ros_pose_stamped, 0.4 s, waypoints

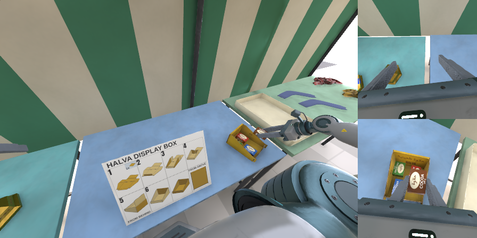R 316 -693 135, 63 11 -77, 23 -97 6, 50. L 585 403 313, 64 7 -76, 11 -99 0, 128. Base. Head -27 42. Camera 127 -39 669, 66 -34 -67, -46 -89 0
right_pose: {position: {x: 0.3159, y: -0.6930, z: 0.1354}, orientation: {x: -0.932, y: -0.120, z: -0.342, w: 0.014}}
right_gripper: {position: 0.0496}
left_pose: {position: {x: 0.5846, y: 0.4031, z: 0.3130}, orientation: {x: -0.938, y: -0.049, z: -0.343, w: 0.019}}
left_gripper: {position: 0.1280}
base: {forward: 0.0000, left: 0.0000, turn_left: 0.000}
head: {pan: -0.479, tilt: 0.730}

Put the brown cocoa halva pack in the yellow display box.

right_pose: {position: {x: 0.3138, y: -0.6947, z: 0.0770}, orientation: {x: -0.932, y: -0.116, z: -0.342, w: 0.013}}
right_gripper: {position: 0.0446}
left_pose: {position: {x: 0.5841, y: 0.4034, z: 0.3134}, orientation: {x: -0.938, y: -0.049, z: -0.343, w: 0.019}}
base: {forward: 0.0000, left: 0.0001, turn_left: 0.000}
